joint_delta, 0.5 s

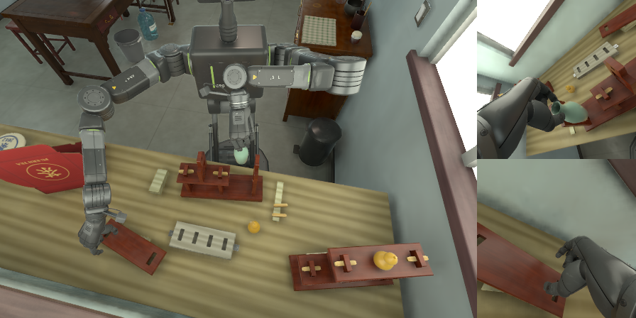R joints 98 45 -120 59 -105 45 -123, 654 -446 93, 0 0 -100, 88 -48 0, 38, tips 15 10 125, 15 83 125, 7 43 74, -10 40 66, -21 39 59. L joints 120 22 -91 120 81 -96 89, 386 36 304, 0 17 -98, -100 7 1, 7, tips 16 -32 124, 16 -63 125, 7 -45 63, -10 -43 56, -22 -42 51. Torso joints 291. Base. Camera 827 25 947, -51 0 -86, 2 100 -1

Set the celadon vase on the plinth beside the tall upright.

R498501499500500498501501t500499500i500501500m500500500r500500500l500500500 L452487450470424543491493t501489497i501511497m500500500r500500500l501501501 T502 B500500500
